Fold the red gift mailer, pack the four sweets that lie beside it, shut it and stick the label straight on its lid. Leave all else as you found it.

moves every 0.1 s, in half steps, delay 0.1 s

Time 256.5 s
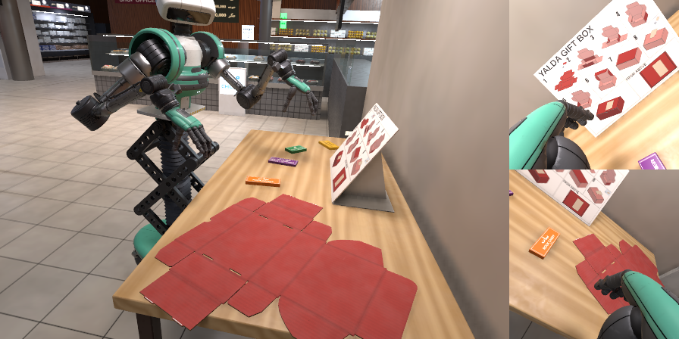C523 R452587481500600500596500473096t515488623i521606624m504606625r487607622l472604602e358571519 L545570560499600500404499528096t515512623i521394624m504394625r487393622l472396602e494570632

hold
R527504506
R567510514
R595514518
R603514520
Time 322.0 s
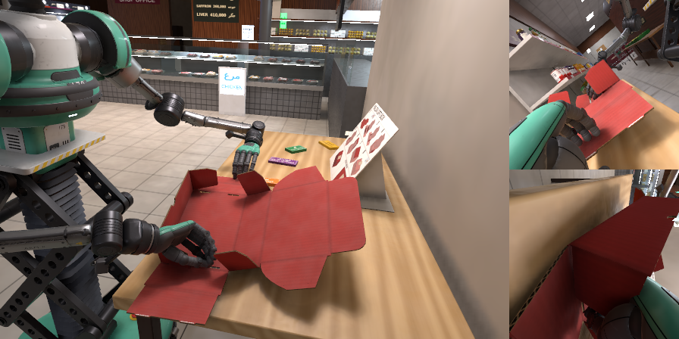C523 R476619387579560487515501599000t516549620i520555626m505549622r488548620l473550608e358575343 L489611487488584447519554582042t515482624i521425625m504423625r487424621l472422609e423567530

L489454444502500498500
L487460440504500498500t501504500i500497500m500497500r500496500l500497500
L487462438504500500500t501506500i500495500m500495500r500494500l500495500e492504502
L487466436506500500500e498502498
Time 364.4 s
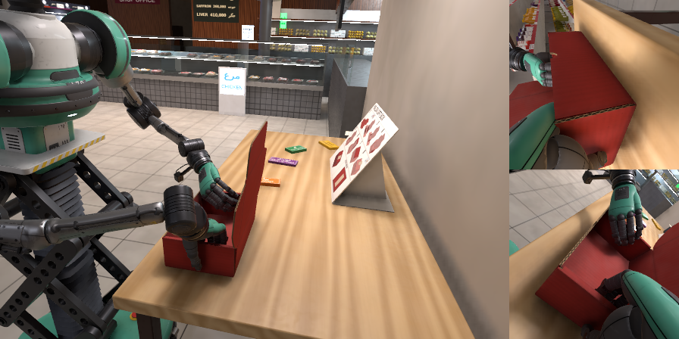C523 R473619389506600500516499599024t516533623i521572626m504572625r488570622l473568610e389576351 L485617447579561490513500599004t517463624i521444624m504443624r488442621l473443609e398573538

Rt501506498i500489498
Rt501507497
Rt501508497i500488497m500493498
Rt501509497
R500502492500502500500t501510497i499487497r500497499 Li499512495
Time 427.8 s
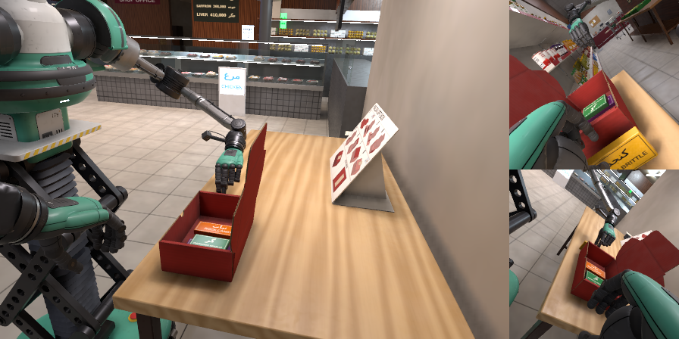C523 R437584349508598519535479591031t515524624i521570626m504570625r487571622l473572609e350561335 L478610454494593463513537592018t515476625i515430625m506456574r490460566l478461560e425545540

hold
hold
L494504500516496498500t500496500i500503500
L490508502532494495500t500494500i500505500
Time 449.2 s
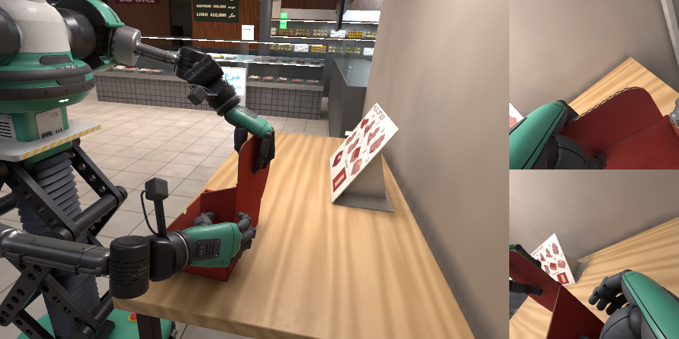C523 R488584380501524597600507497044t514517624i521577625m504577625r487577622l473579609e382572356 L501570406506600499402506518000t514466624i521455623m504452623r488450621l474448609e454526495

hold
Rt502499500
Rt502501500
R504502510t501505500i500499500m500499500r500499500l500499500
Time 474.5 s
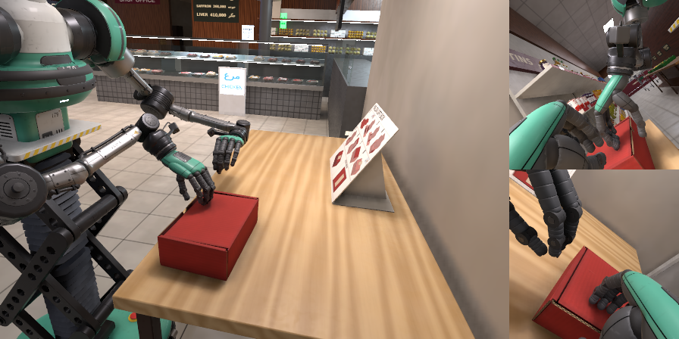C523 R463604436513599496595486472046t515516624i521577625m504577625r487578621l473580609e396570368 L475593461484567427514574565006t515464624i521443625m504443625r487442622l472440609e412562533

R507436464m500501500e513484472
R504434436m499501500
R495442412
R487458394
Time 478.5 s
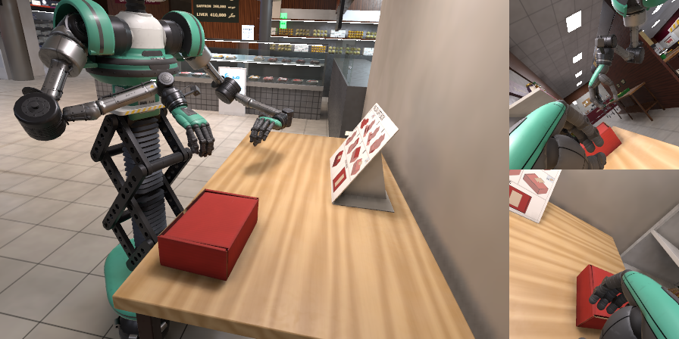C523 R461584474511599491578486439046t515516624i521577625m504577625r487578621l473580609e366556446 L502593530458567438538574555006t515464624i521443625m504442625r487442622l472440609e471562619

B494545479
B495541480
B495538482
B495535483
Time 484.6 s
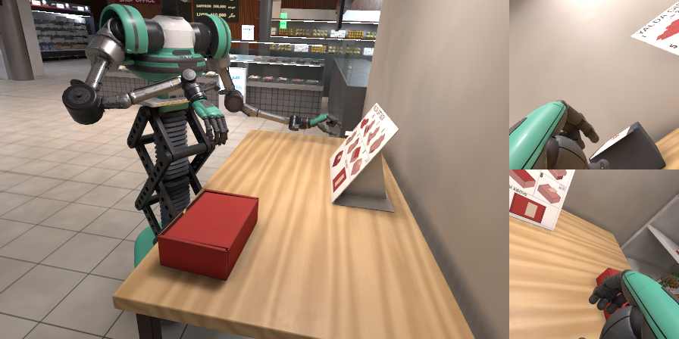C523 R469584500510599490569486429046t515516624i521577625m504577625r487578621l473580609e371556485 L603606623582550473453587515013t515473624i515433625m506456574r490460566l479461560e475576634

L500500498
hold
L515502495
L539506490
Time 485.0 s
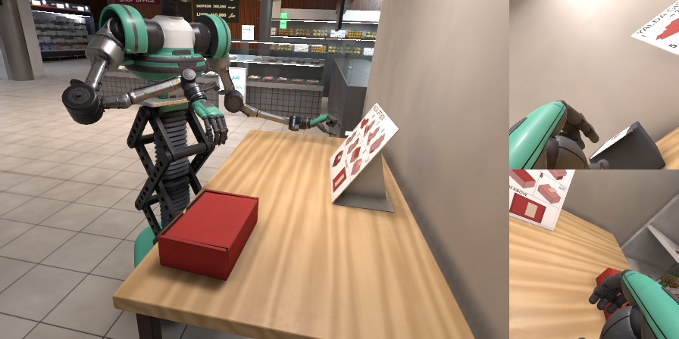C523 R469584500510599490569486429046t515516624i521577625m504577625r487578621l473580609e371556485 L603606623583550474452587515014t515474624i515433625m506456574r490460566l479461560e475577634

L550508486
L544506487
L535504491
L530500492
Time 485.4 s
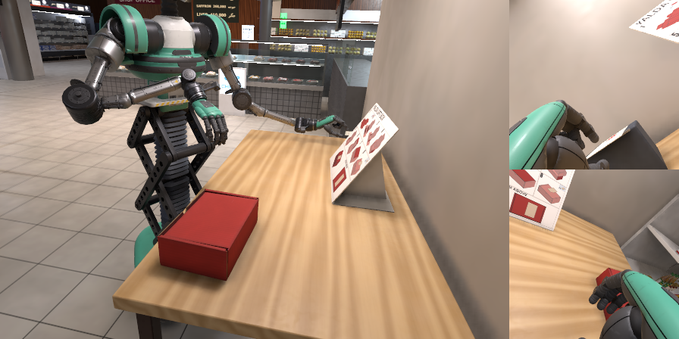C523 R469584500510599490569486429046t515516624i521577625m504577625r487578621l473580609e371556485 L612607620583550473453587515014t515474624i515433625m506456574r490460566l479461560e486572631

L522500492
hold
hold
hold
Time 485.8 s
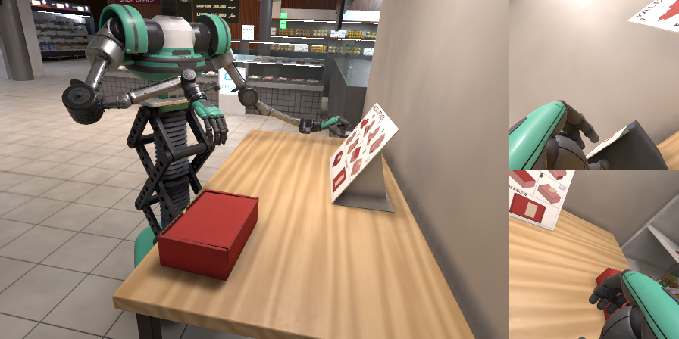C523 R469584500510599490569486429046t515516624i521577625m504577625r487578621l473580609e371556485 L617608619583550474453587515014t515474624i515433625m506456574r490460566l479461560e492569629

Lt500495500i500505500
hold
Li500505500
Lt500496500i501505500
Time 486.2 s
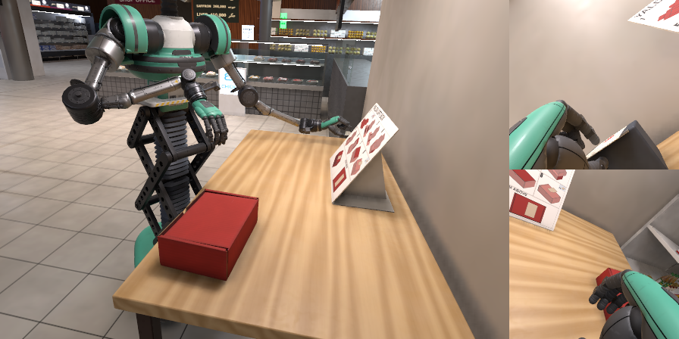C523 R469584500510599490569486429046t515516624i521577625m504577625r487578621l473580609e371556485 L617608619583550474453587515007t515470624i515438626m506456574r490460566l479461560e492569629

Lt500496500i501505500
Lt500496500i501505500
Lt500496500i500505500
Lt500496500i500505500
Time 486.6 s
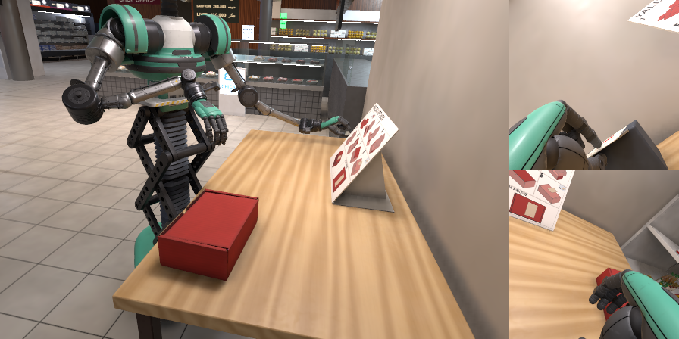C523 R469584500510599490569486429046t515516624i521577625m504577625r487578621l473580609e371556485 L617608619583550474453587515000t515465624i517443626m506456574r490460566l479461560e492569629

Lt500496500i500501500
L500500500t500496500
Lt500495500
Lt500495500
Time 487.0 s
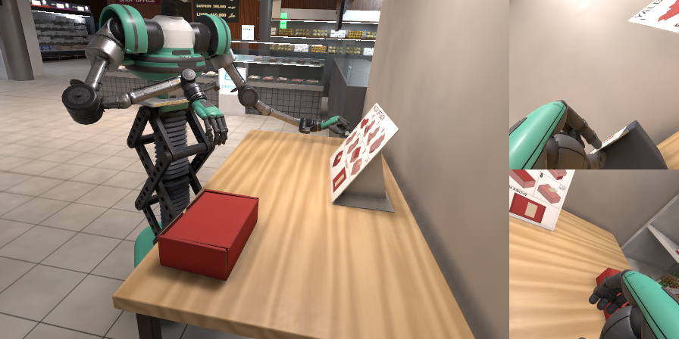C523 R469584500510599490569486429046t515516624i521577625m504577625r487578621l473580609e371556485 L616607619583550474453587515000t515461625i516443626m506456574r490460566l479461560e492569629

Lt500497499i501507498
Lt501494497i502513496m500500497r500500498l500500498
Lt501489495i503518493r500500497l501500497
Lm500500497r500500497
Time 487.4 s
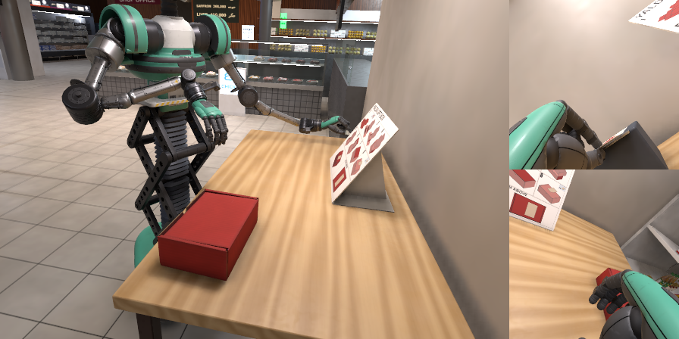C523 R469584500510599490569486429046t515516624i521577625m504577625r487578621l473580609e371556485 L617607619583550474453587515000t516459624i517445626m506456573r490460565l479461559e492569629

L500504500500502502500i502515494m500500497r500500497l501499497
L498504500m500500497r500500497
Lm500500497r500500497l500500498
Lm500500497r500500497l500500498
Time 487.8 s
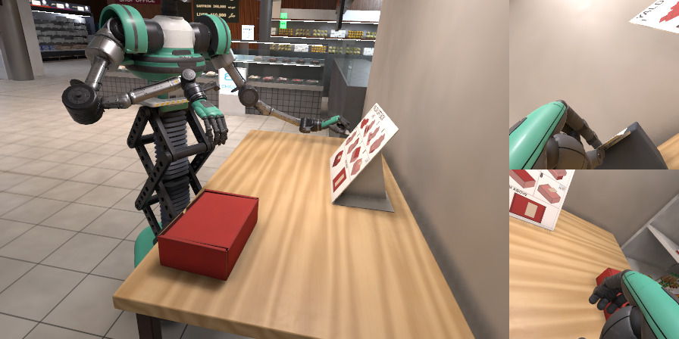C523 R469584500510599490569486429046t515516624i521577625m504577625r487578621l473580609e371556485 L617607619582550473453587515000t515458624i516446626m506456569r490460561l479460555e493569630

L498500502
L498492502m500500497r500499497l500499498
L493480503
L489472504m500500497l500499498e468518518
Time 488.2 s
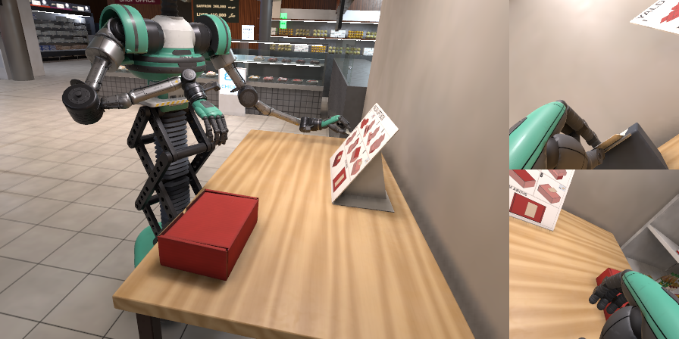C523 R469584500510599490569486429046t515516624i521577625m504577625r487578621l473580609e371556485 L617606619582550473452587515000t516458624i517447625m506456565r490459558l479460553e492569630

L485464505t501489496m500499498r499499499e462518523
L483454504e464516525
L483448504e463512527
L483444504r500498499l500499499e464510533
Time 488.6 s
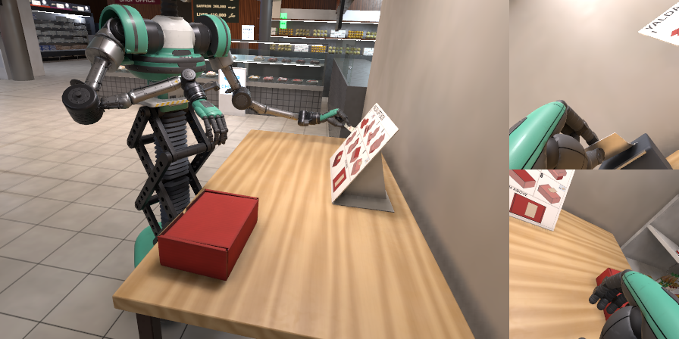C523 R469584500510599490569486429046t515516624i521577625m504577625r487578621l473580609e371556485 L614597620582550473452586515000t515458624i517448625m506455563r490459557l478459551e485573634

L482436506e466504544
L478426508e468498554
L482438506e476494546
L491468502e489496522
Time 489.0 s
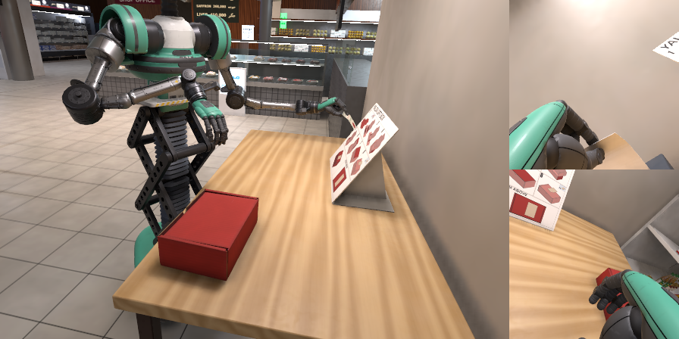C523 R469584500510599490569486429046t515516624i521577625m504577625r487578621l473580609e371556485 L610583621582550473452586515000t515458624i517448625m506455563r490457556l478458550e477574643

L498492500e499500506
hold
hold
B500499500
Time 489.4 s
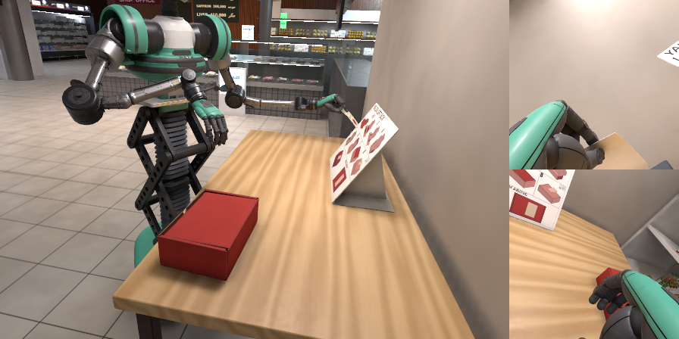C523 R469584500510599490569486429046t515516624i521577625m504577625r487578621l473580609e371556485 L609582621582550473452586516000t515458624i517448625m506455563r490457556l478458550e476573647

B501496502
B501491504
B502485506
B503480508
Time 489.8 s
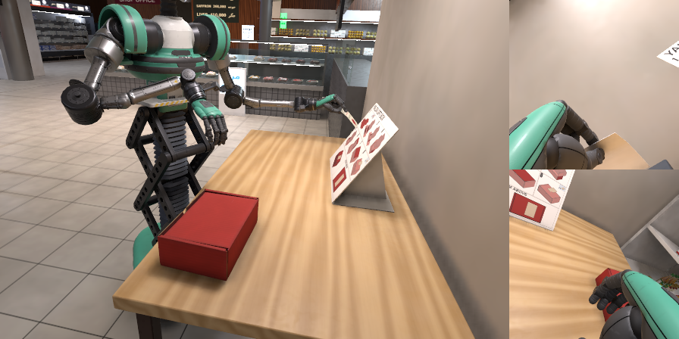C523 R468584499510599490570486430046t515516624i521577625m504577625r487578621l473580609e371556483 L608582621582550473452586515000t515458624i517448625m506455563r490457556l478458550e475573645

B504476510
B504471512
B505466514
B505462516
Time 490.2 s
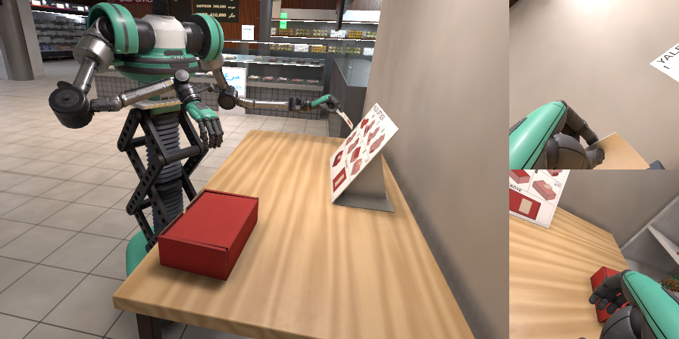C523 R465584491510599490572486432046t515516624i521577625m504577625r487578621l473580609e369556473 L600582617583550476452586513000t515458624i517448625m506455563r490457556l478458550e468573638

B506457518
B507453520
B508449521
B508446523
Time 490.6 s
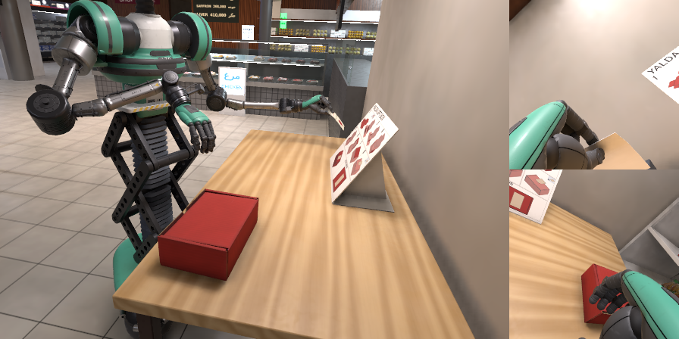C523 R460584478511599491576486436046t515516624i521577625m504577625r487578621l473580609e365556456 L588582612584550481451587511000t515458624i517448625m506455563r490457556l478458550e455573626

B509443524
B510440525
B510437526
B510435527
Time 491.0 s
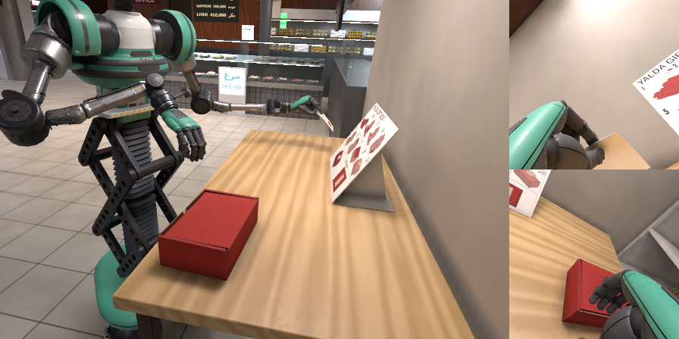C523 R455584460511599491580486442046t515516624i521577625m504577625r487578621l473580609e362556432 L573582603585550487450586507000t515458624i517448625m506455563r490457556l478458550e440573608

B510433528
B511431529
B511430530
B512430530
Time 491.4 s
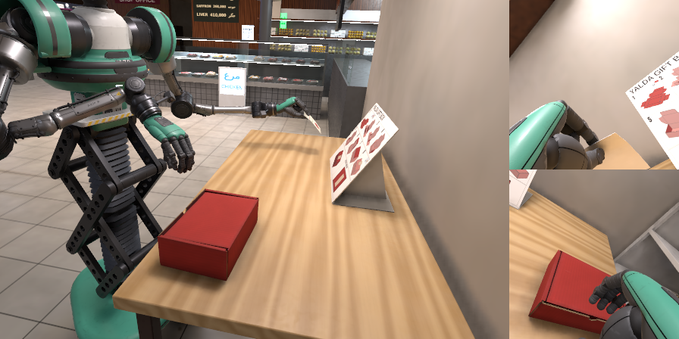C523 R451584439512599492585486449046t515516624i521577625m504577625r487578621l473580609e360556403 L556581591586550494450587503000t515458624i517448625m506455563r490457556l478458550e423573585

B512429530
Lt502489496i502512495 B511428530
B511428530
B511429529
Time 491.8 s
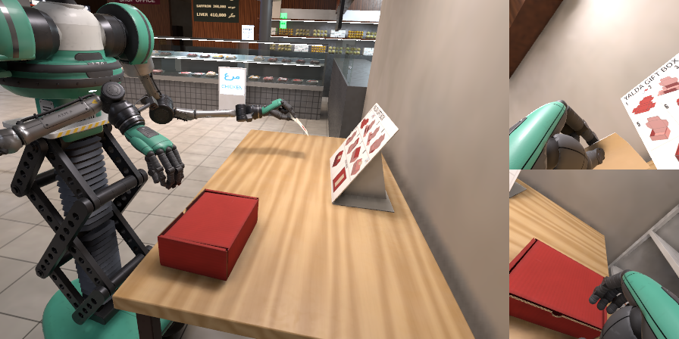C523 R448584416512599494589486456046t515516624i521577625m504577625r487578621l473580609e361556373 L540582577586550502450586499000t515458624i517448625m506455563r490457556l478458550e408573559

B511430529
B511432529
B511433528
B510435527
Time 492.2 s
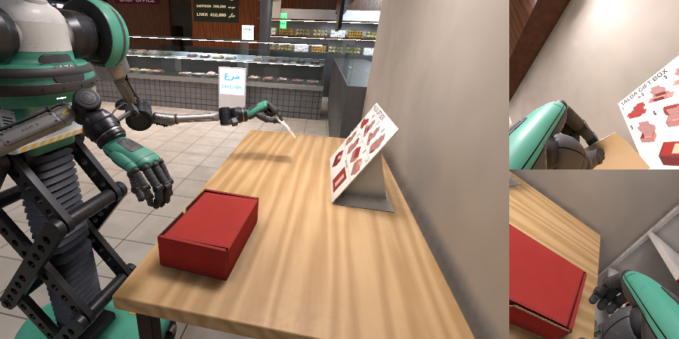C523 R447584394513599495592486464046t515516624i521577625m504577625r487578621l473580609e364556343 L525581562586550509450587494000t515458624i517448625m506455563r490457556l478458550e395573533

B510437526
B510440525
B509443524
B508446523
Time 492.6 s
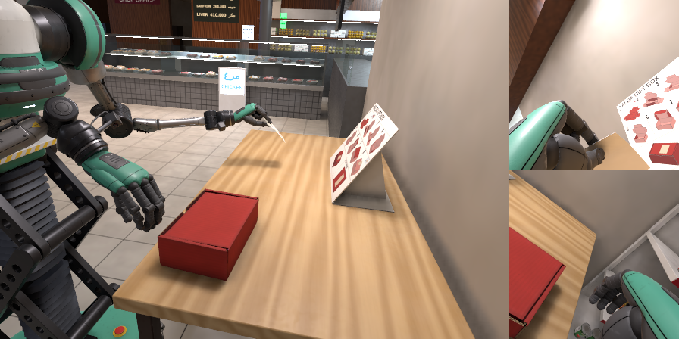C523 R448584374513599496595486471046t515516624i521577625m504577625r487578621l473580609e370556316 L513581547585550516451587491000t515458624i517448625m506455563r490457556l478458550e385573508

B508450521
B507454520
B506458518
B505461516
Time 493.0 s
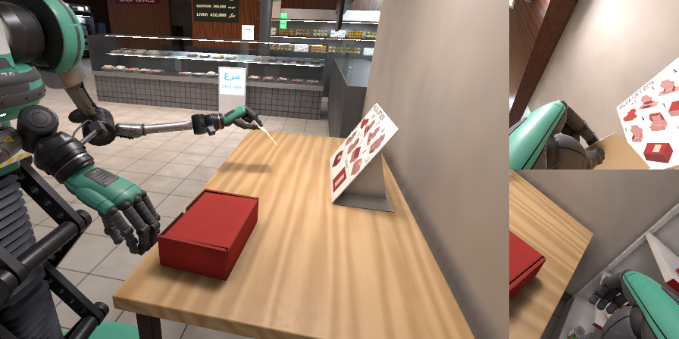C523 R451584358514599497596486477046t515516624i521577625m504577625r487578621l473580609e376556295 L504581536584550521451586488000t515458624i517448625m506455563r490457556l478458550e379573488

B505466514
B504471512
B504476510
B503480508
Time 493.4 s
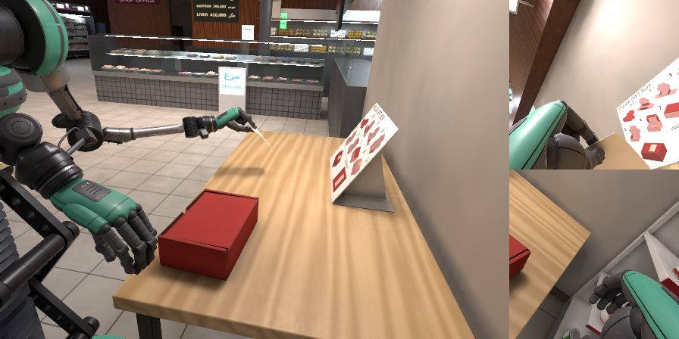C523 R452584348514599497597486481046t515516624i521577625m504577625r487578621l473580609e380556281 L498581527583550524452587486000t515458624i517448625m506455563r490457556l478458550e375573474

B502485506
B501490504
hold
hold
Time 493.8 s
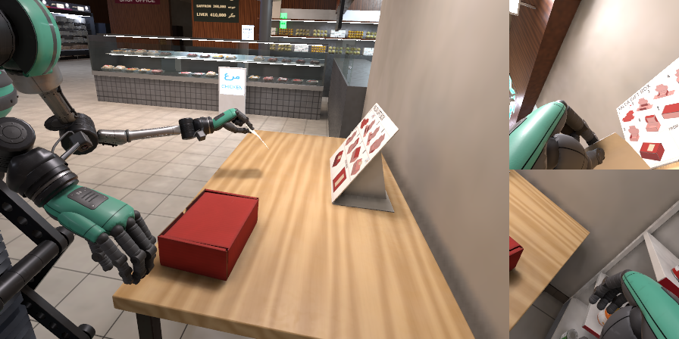C523 R453584344514599497597486483046t515516624i521577625m504577625r487578621l473580609e383556275 L496581524583550526452587485000t515458624i517448625m506455563r490457556l478458550e374573467

hold
hold
hold
hold
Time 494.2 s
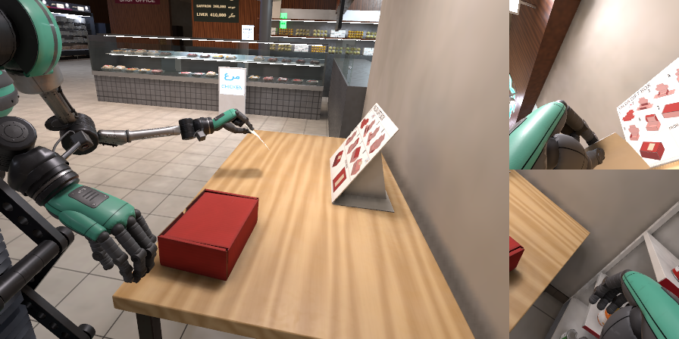C523 R453584344514599497597486483046t515516624i521577625m504577625r487578621l473580609e383556275 L496582524583550526452586485000t515458624i517448625m506455563r490457556l478458550e373573467

E495503
E474513
E442529
E409546
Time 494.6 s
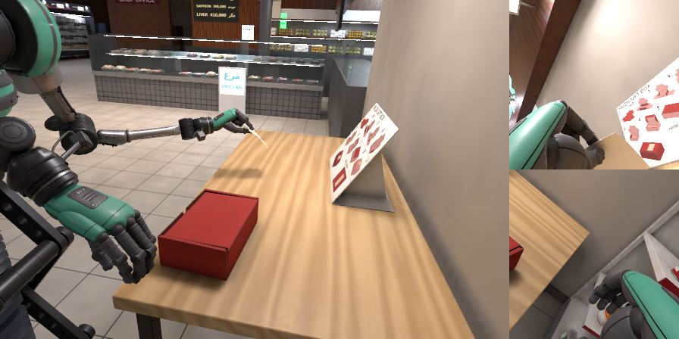C523 R453584344514599497597486483046t515516624i521577625m504577625r487578621l473580609e383556275 L496582524583550526452586485000t515458624i517448625m506455563r490457556l478458550e374573467

E389556
E387557
E405548
E438531
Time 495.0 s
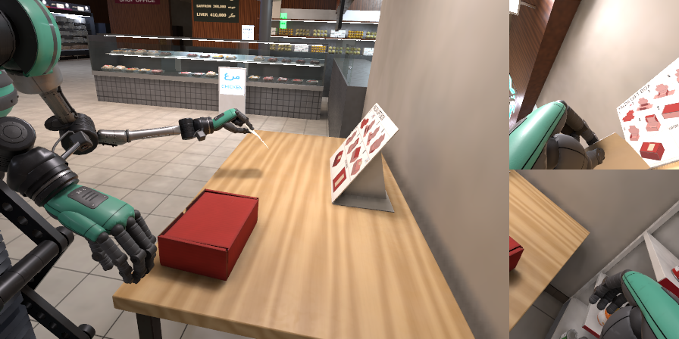C523 R453584344514599497597486483046t515516624i521577625m504577625r487578621l473580609e383556275 L496581524583550526452586485000t515458624i517448625m506455563r490457556l478458550e374573467

hold
hold
hold
hold
